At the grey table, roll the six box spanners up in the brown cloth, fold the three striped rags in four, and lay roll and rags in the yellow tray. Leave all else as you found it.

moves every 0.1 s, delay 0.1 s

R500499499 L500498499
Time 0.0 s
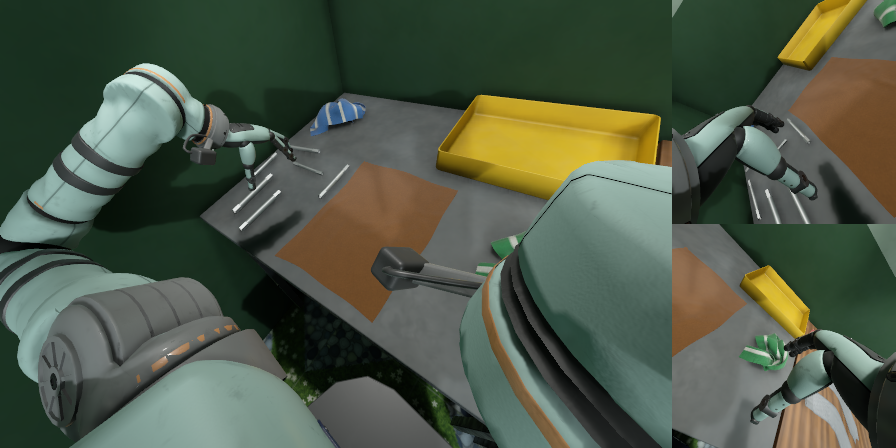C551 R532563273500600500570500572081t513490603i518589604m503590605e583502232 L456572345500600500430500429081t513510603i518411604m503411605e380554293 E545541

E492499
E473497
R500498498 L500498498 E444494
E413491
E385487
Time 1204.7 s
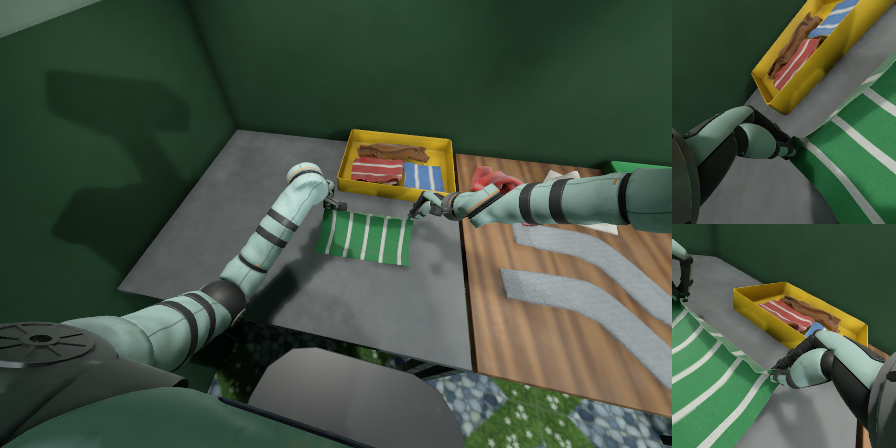C555 R552638353454589500500501600000t514534605i518541605m503542606e601550284 L494640365500600500478500402000t513463605i517456606m503462605e445619286 E514549

hold
hold
hold
R500500499499500500500 L499499500499500500500
R500501500497500499500 L500500501497500500500
R500504501495499499500 L500502502495500501500
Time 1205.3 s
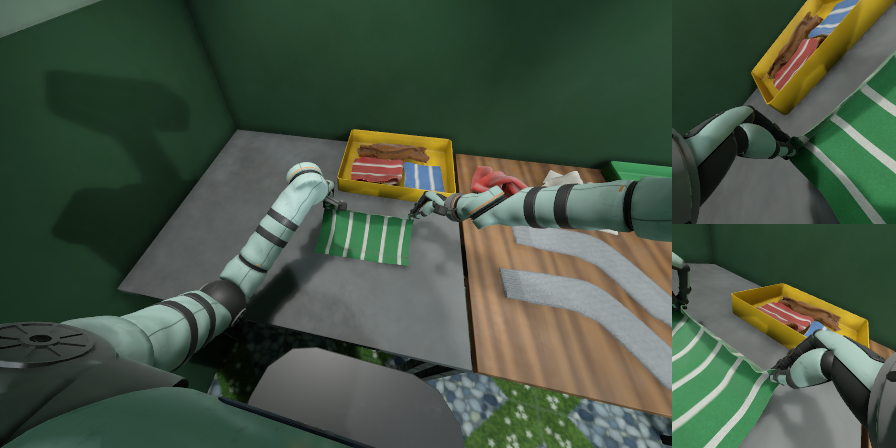C555 R552638353450587500501501600000t514534605i518541605m503542606e604552282 L494640365500600499478499403000t513463605i517456606m503462605e445619287 E514549

R500505503494499498500 L499504504493500502500e504492512
R500506503492499498500 L500505504492500502500e501488517
R500507503491499497500 L500506504491500502500e500486519
R499507503491499497500 L499506505490500502500e504487517
R499507503491498497500 L499507505491500502500
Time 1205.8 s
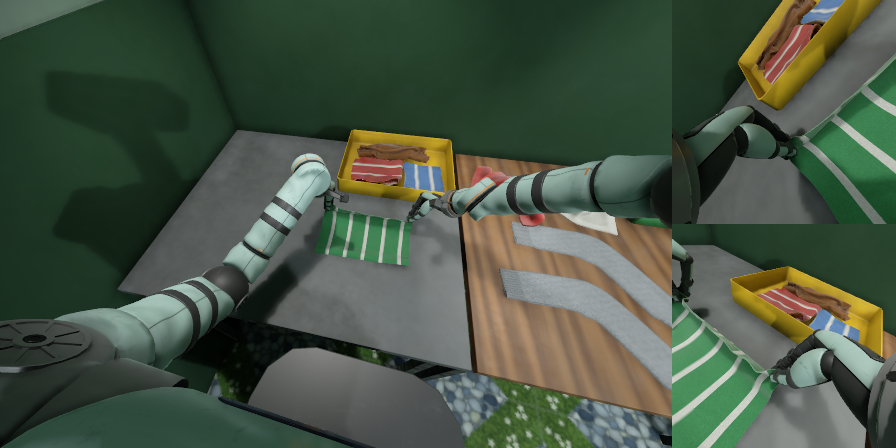C555 R552643354453587487500515599000t514534605i518541605m503542606e592548289 L494644367497599485478485404000t513463605i517456606m503462605e446614293 E514549

R500507503492499496500 L500507504491500502500
R500507502492499496500 L500507504492500502500
R500506502493499497500 L500506504493500502500
R500505502494499497500 L500505503493500502500
R501504500495500497500 L501504501495500501500
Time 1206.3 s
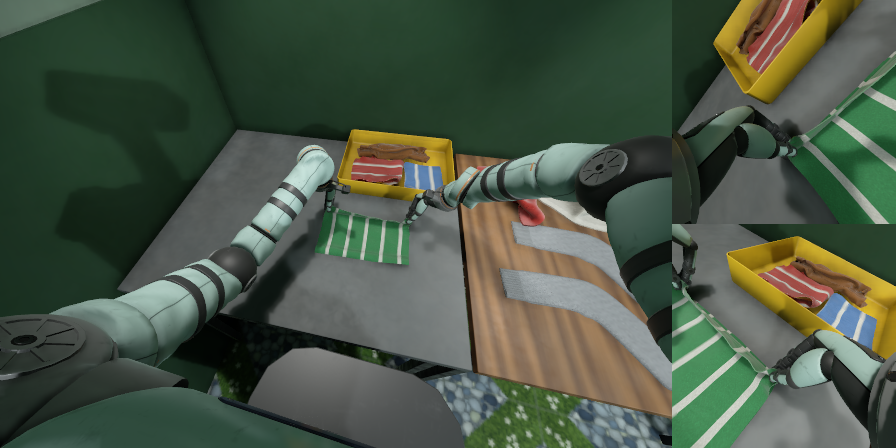C555 R549642355458586471498531595000t514534605i518541605m503542606e573547293 L491643368493594467479467408000t513463605i517456606m503462605e449602300 E514549

R501503499497500498500 L500501500497500501500
L499500499
R500499498500500499500
hold
hold
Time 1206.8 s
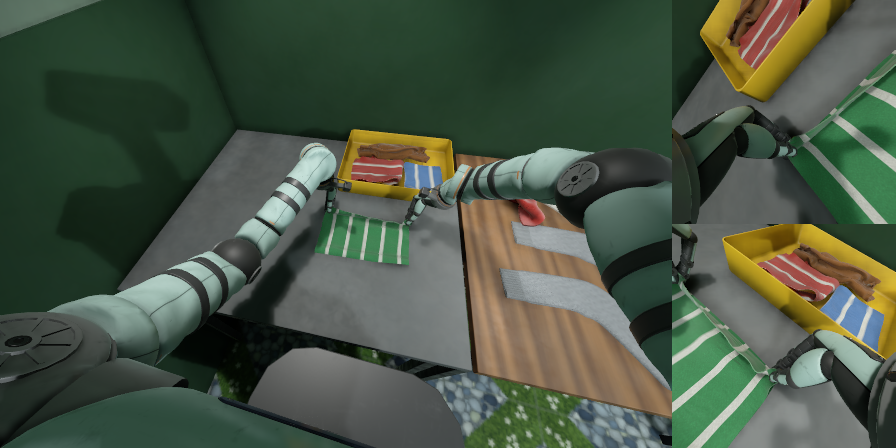C555 R552649356460586467499535594000t514534605i518541605m503542606e575554294 L494650369492593463479462410000t513463605i517456606m503462605e453606302 E514549

Lt500493498i501503499m500496501
Lt499502500i500496501
Li500496501m500496501
Li500496501m501496500
L500498499t498502499i500496500m501496500
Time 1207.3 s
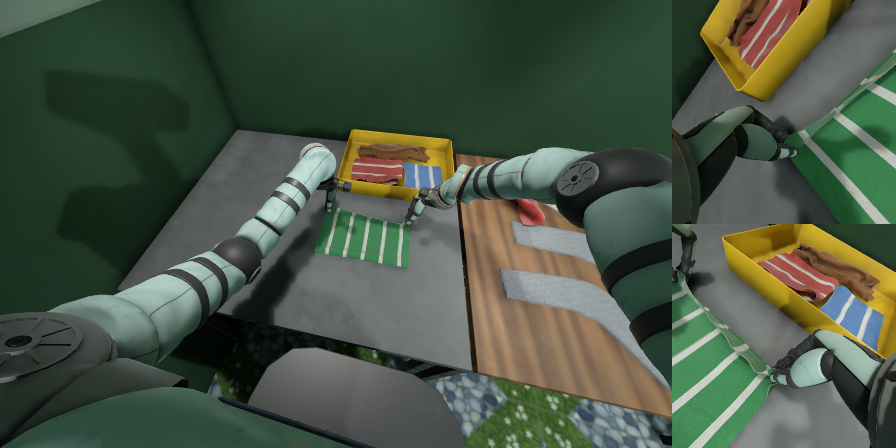C555 R549644355461586467499535594000t514534605i518541605m503542606e572549294 L491645368492593463480463410000t513465605i517452607m503456607e450601301 E514549

Lt498502499i500496500m501496500
R500498499 Lt499502499i500496501m500496500
Lt499502499i500496501m500496500
Lt499504500m500496500
Lt499506500i500496501m500496500
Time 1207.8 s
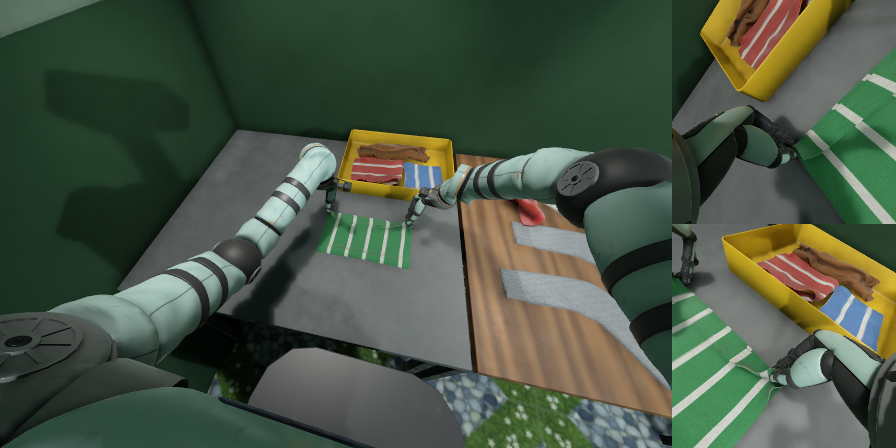C555 R549644355461586467499535594000t514534605i518541605m503542606e572549294 L491645369492593463480463410005t512467604i517448608m504450607e450601301 E514549

Lt499507500i500496500m500496499
Lt499506500i500496500m500496499
Lm500498499
L500498500
L500497501501500500500
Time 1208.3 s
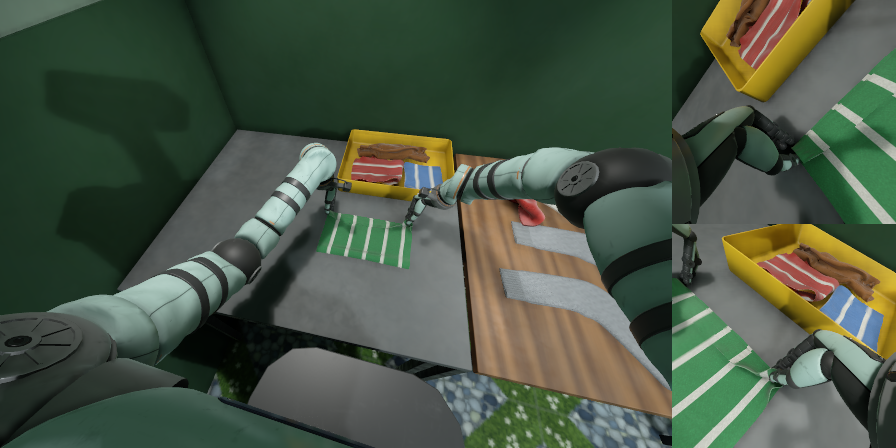C555 R549644355461586467499535594000t514534605i518541605m503542606e572549294 L491645369492593463480463410016t510475604i517446608m504445606e450601301 E514549

L501497502502500500500
L501497503503500499500
L501496505504500499500
L501495505504500499500
L501493504505500499500
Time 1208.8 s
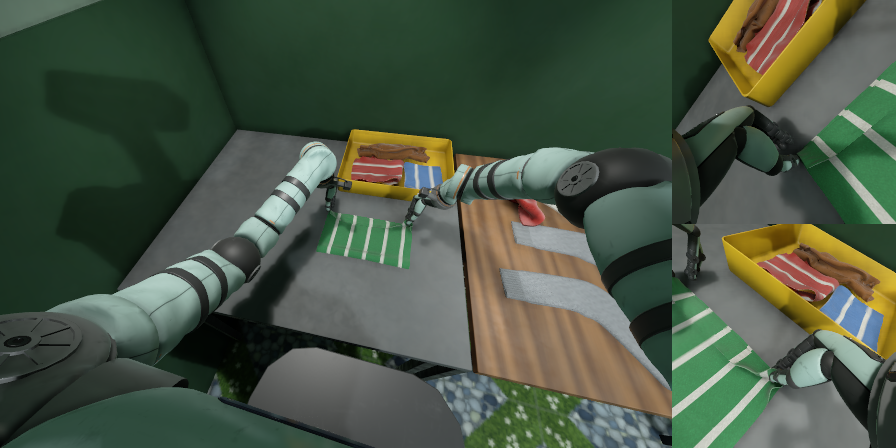C555 R549644355461586467499535594000t514534605i518541605m503542606e572549294 L492644371493595468479467408017t510475604i517446608m504445605e450601301 E514549

L501491503507500498500
L502489500507500498500
L503488497507500499500
L504487493508500499500
L506486489507500498500
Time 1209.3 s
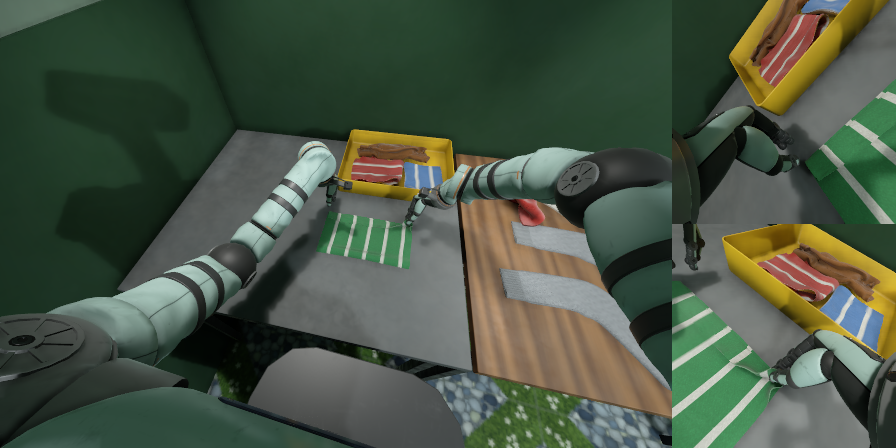C555 R549644355461586467499535594000t514534605i518541605m503542606e572549294 L493639373496598481479480404017t510475604i517446608m504445605e448603299 E514549

L507487488506500498500
L507488489505500499500
L506490492504500499500
L504494494503500499500
L501496496
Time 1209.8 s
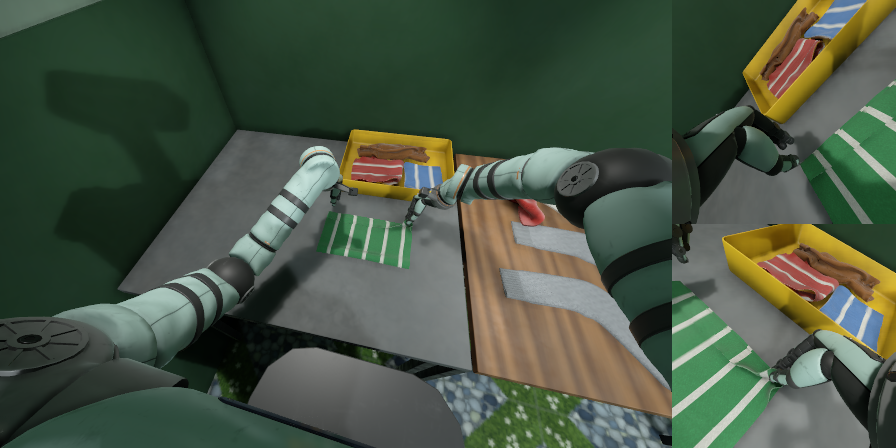C555 R552649356461586467499535594000t514534605i518541605m503542606e575554294 L500639369498600491478491403017t510475604i517446608m504445605e449613295 E514549

L500497498
hold
hold
Lt500495500m500496499
Lm500494500
Lt500494500i500495500m500491502
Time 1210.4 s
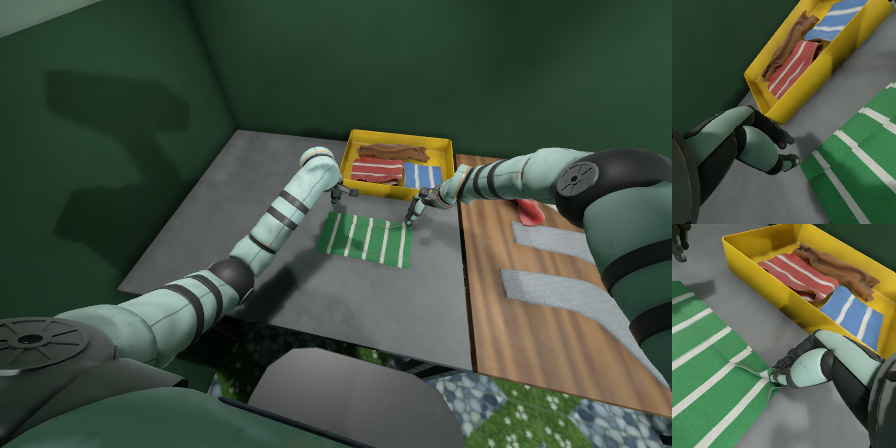C555 R549644355461586467499535594000t514534605i518541605m503542606e572549294 L497633367499600492478491403016t510473604i517446608m504444605e446608294 E514549

Lt501495500m500491502
Lm500491502
Lm500491501
Li500495501m500491501
Lt500499500m500491501
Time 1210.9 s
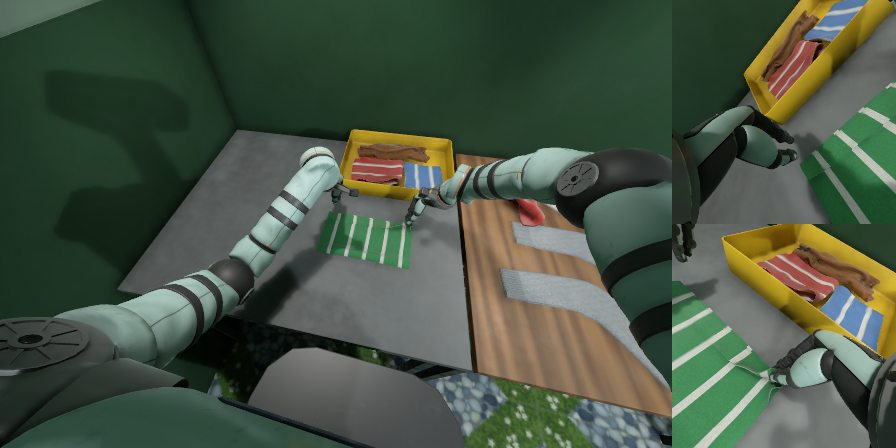C555 R549644355461586467499535594000t514534605i518541605m503542606e572549294 L497633368499600492478491403017t511467604i517445608m503430608e446608294 E514549

Li500494500m500492500
Li500492500m500493499
Li500491500m500494499
Li500491500m500494499
L501499498i500491500m500494499
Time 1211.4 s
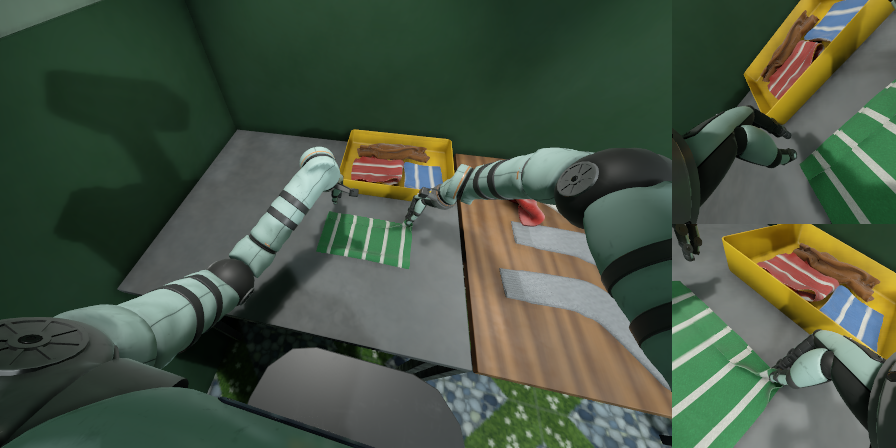C555 R549644355461586467499535594000t514534605i518541605m503542606e572549294 L497633368499600492478491403028t511467604i517434609m503418607e446608294 E514549

L505499496501501500500i500491499m500494498
L509499494503501499500i500492499m500495498
L517500490505502498500e498502497
L524501485507503498500i500494499e495500500
L529501482508504498500i500494499m500499500e499502497
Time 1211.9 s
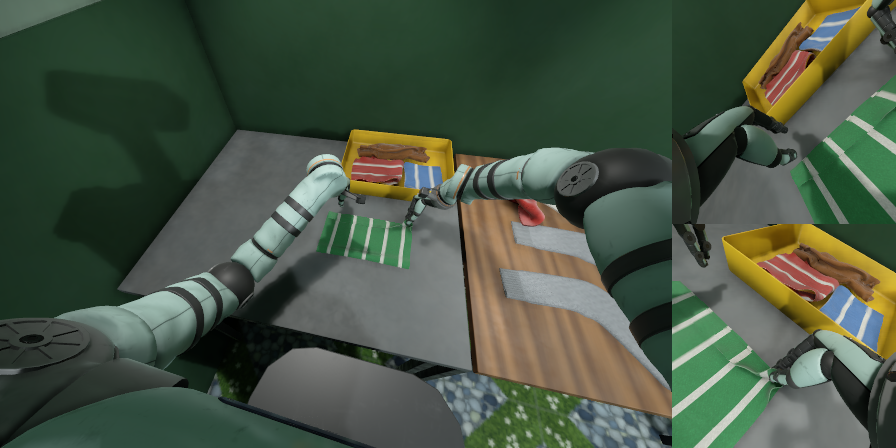C555 R549644355461586467499535594000t514534605i518541605m503542606e572549294 L503634364500600497476497403037t511467604i517423607m503411605e446609292 E514549

L532501481509504497500i500494499e505504494
L533502481510504497500i501494498e503502498
L533502481509504497500t500499500i501494498e502499502
L530503482508503497500i501494498e503496505
L527505485506503498500i500498500e506496504
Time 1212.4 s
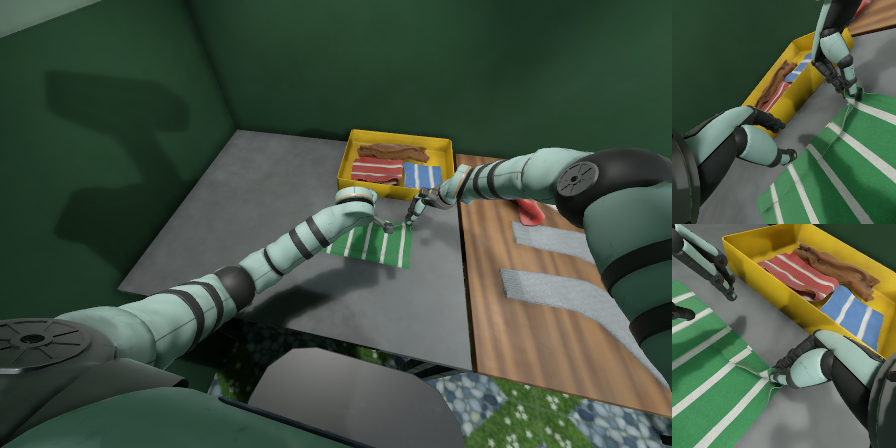C555 R552649356461586467499535594000t514534605i518541605m503542606e575554295 L524641356505599515469515406041t511466604i518414605m503410605e450615292 E514549

L524506488504502498500e511498501
L521507489502501499500i500501500
L518508491i500498500
L515508494
L512508496i500501501
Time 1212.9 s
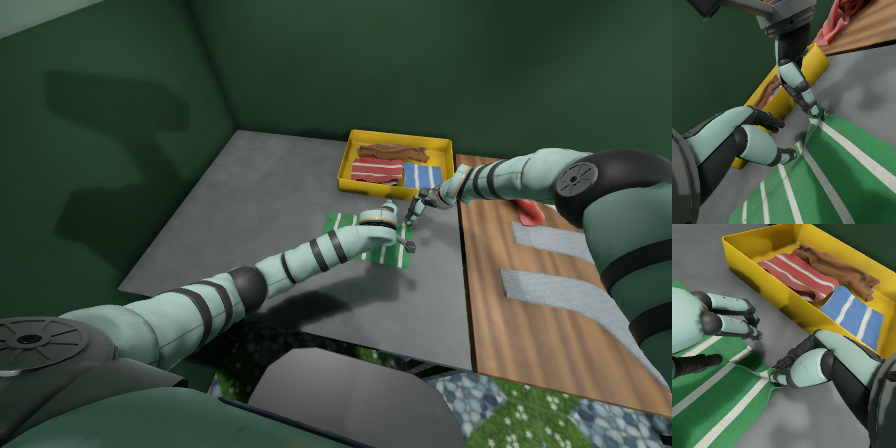C555 R552649356461586467499535594000t514534605i518541605m503542606e575554294 L536646350507598520467521408042t511466604i518412604m503410605e456615292 E514549

L508509497i500501501
L505508499i500501500
L503506501i500498500
L502504504
L502502506
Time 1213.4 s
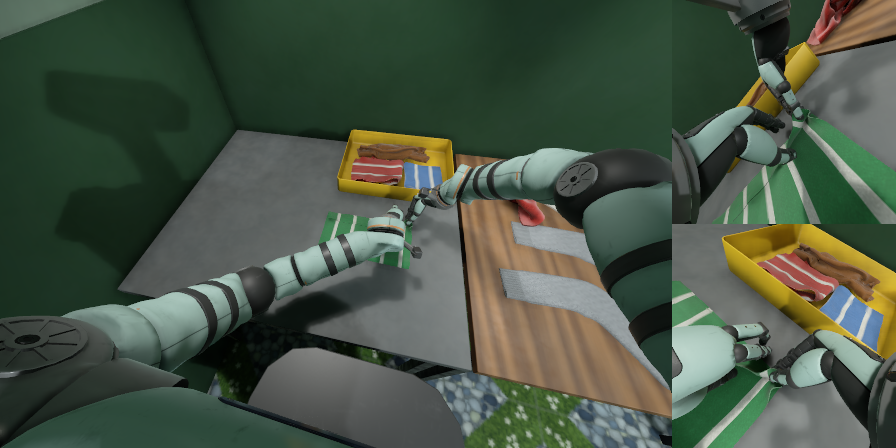C555 R552649356461586467499535594000t514534605i518541605m503542606e575554294 L540651351507598520467521408042t511466604i518412605m503410605e460614291 E514549

L502499507i500499500
L501498506i500501501
L501498504
L501499503i499500500
Li500498499
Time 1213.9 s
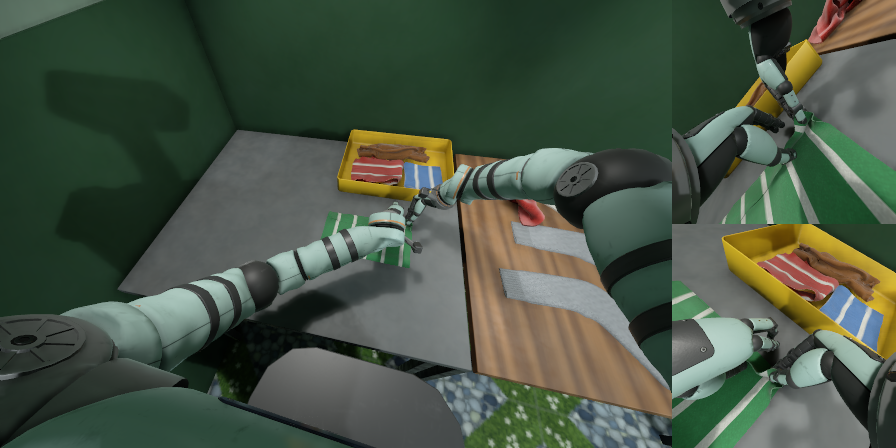C555 R552649356461586467499535594000t514534605i518541605m503542606e575554294 L541651354507598520467521408041t511466604i518413605m503410605e462612293 E514549

hold
L499498499
hold
Li500497499
hold
L499498500
L499497501
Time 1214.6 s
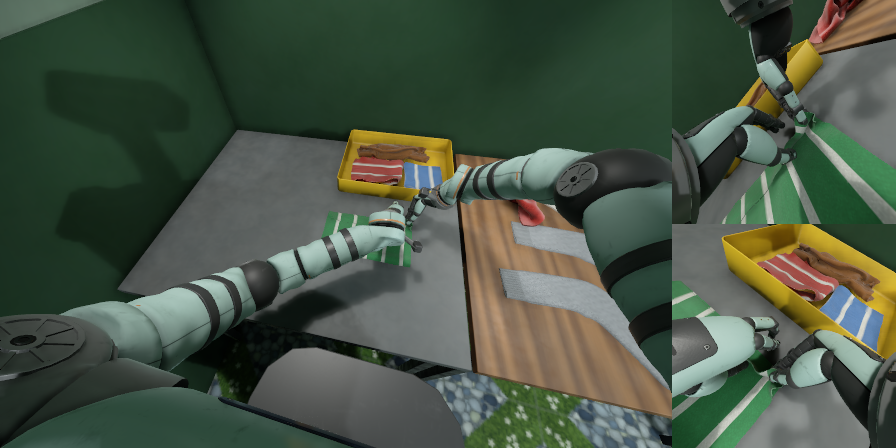C555 R552649356461586467499535594000t514534605i518541605m503542606e575554294 L541651354507598520467521408042t511466604i518413605m503410605e462612293 E514549

L499496502
L498495504
L498495506
L498495508
L497496508
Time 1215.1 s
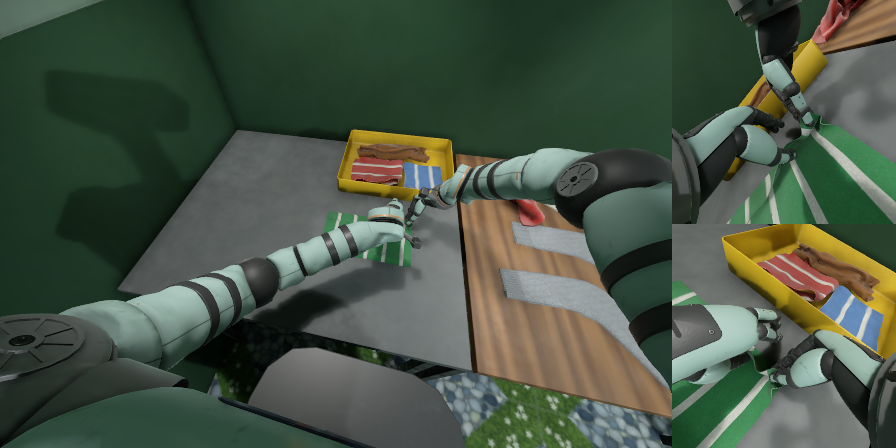C555 R552649356461586467499535594000t514534605i518541605m503542606e575554294 L541650357507598519467521408042t511466604i518412605m503410605e462611295 E514549

L496497508500501500500
L494498508500502500500
L494499508500503499500
L493499507500504499500
L492500506501505500500e490494509
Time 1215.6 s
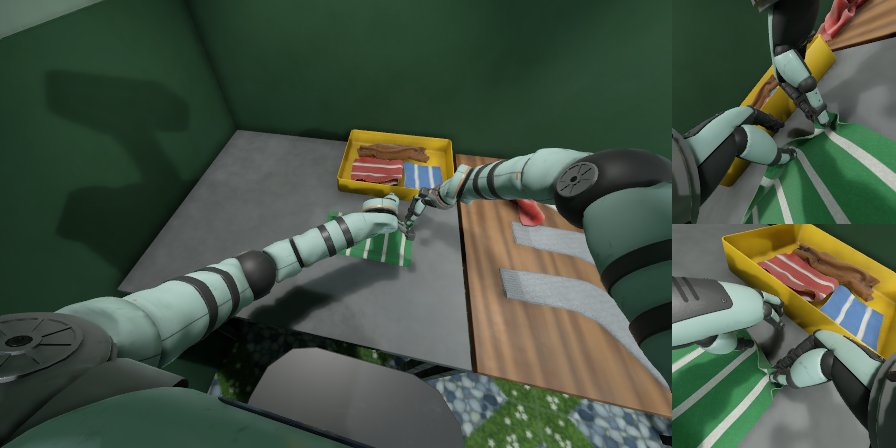C555 R552649356461586467499535594000t514534605i518541605m503542606e575554294 L539650362508598519464521409042t511466604i518412605m503410605e460609297 E514549

L492501504501504500500e491495508
L491501504500502500500
L490501503
L490500503
L489500502
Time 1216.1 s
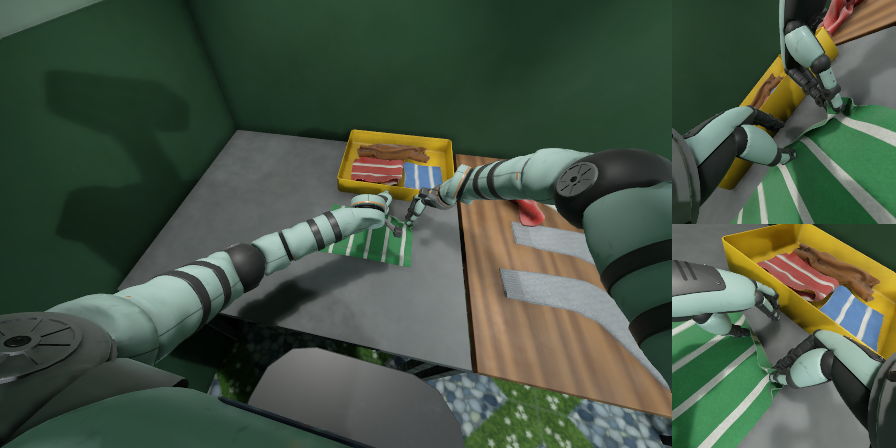C555 R552649356461586467499535594000t514534605i518541605m503542606e575554294 L534651365509598519459521411042t511466604i518412605m503410605e455608300 E514549

L489500502
L489500502
L489500502
L490499502
L491499501
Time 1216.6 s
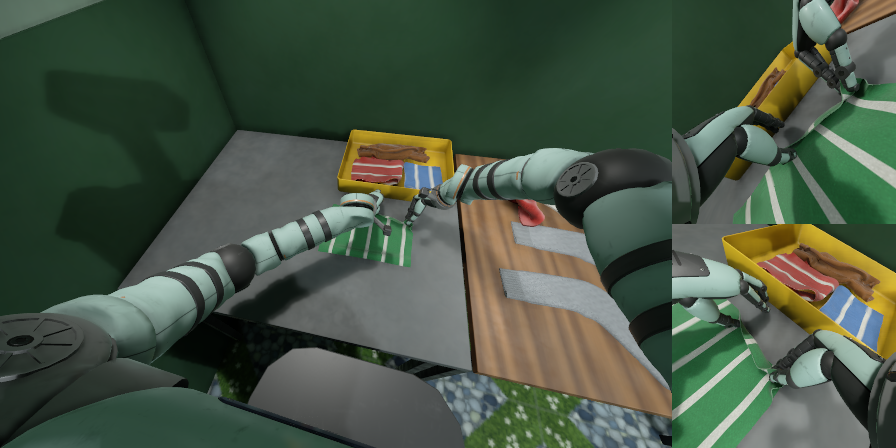C555 R552649356461586467499535594000t514534605i518541605m503542606e575554294 L528652366509598519459521411041t511465604i518412605m503410605e450608300 E514549

L493499501
L494499501
hold
hold
Rt499511496i500497499m501499499
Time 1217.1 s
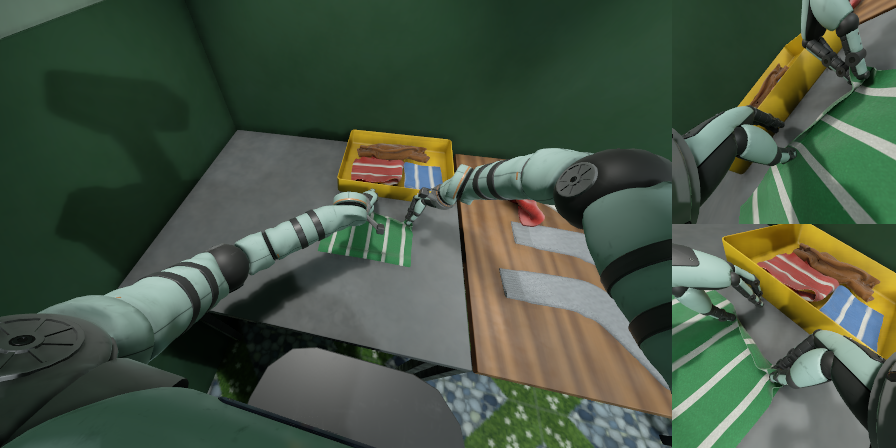C555 R552649356461586467499535594000t514534605i518541605m503542606e575554294 L525652367509598519459521411041t512465604i518412605m503410605e447609300 E514549

Rt498498499i499503501m501504500
Ri499503501
Rt498499499i499503501m500504500
Ri500503501m500504500
Ri500503501
Ri500503501m500504500
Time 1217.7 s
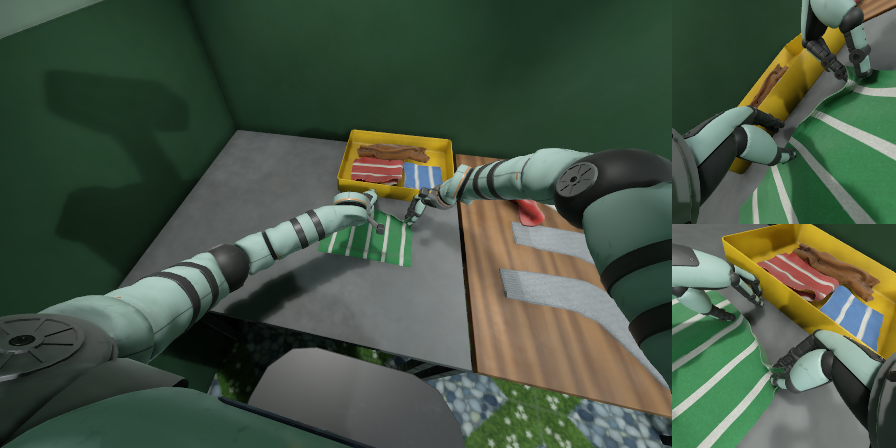C555 R552649356461586467499535594003t512532604i517546607m504548606e575554294 L525652367509598519459521411041t512465604i518412605m503410605e447609300 E514549

Ri500503501m500504500
Ri500503501
Ri500503500m500504499
Ri500503500
hold
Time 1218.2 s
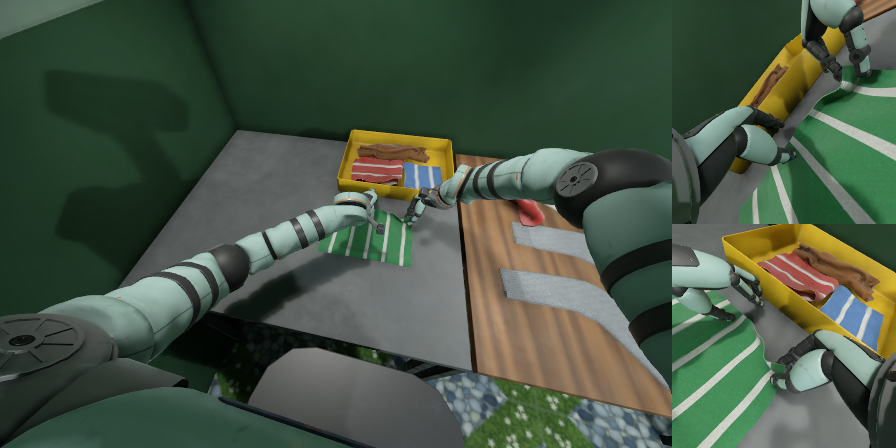C555 R552649356461586467499535594006t512532604i517549607m504553605e575554294 L525652367509598519459521411041t512465604i518412605m503410605e447609300 E514549

hold
R499498499502500500500
R499498500504500499500
R499497501508501497500
R498497502511502495500
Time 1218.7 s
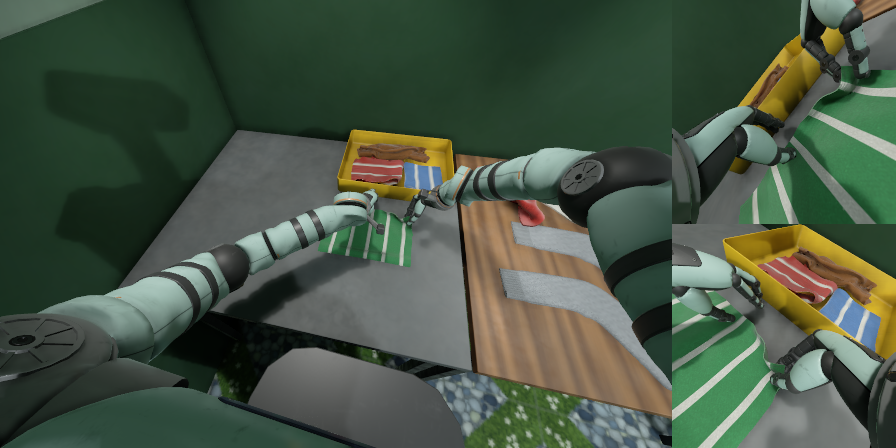C555 R552649357462588471500531595007t512532604i517548607m504555605e576554294 L525652367509598519459521411041t512465604i518412605m503410605e447609300 E514549

R497497503513502494500
R497498504514502494500 Lt500501500
R498499504513502493500
R498500504512501493500
R497500504512501493500e505508499
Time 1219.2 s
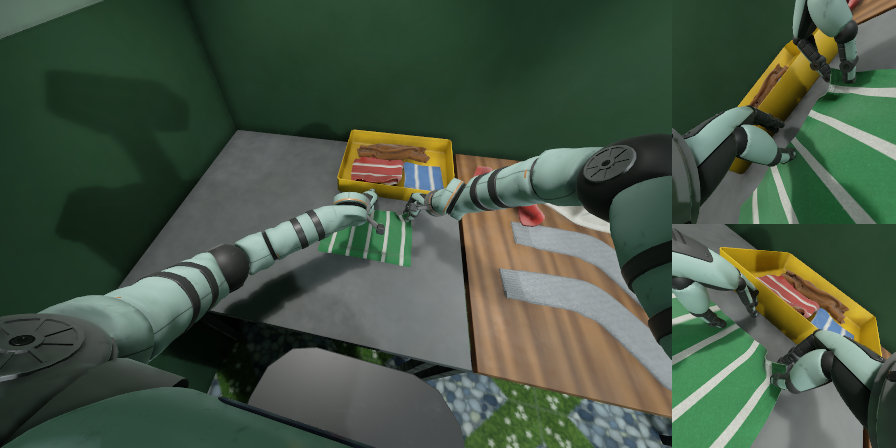C555 R551649361474596497506504600007t512532604i517548607m504555605e578550294 L525652367509598519459521411041t512465604i518412605m503410605e447609300 E514549

R498501503511501494500
R499502503509501495500
R499501503507501496500
R499501502505501497500e504511498
R499500501503501498500
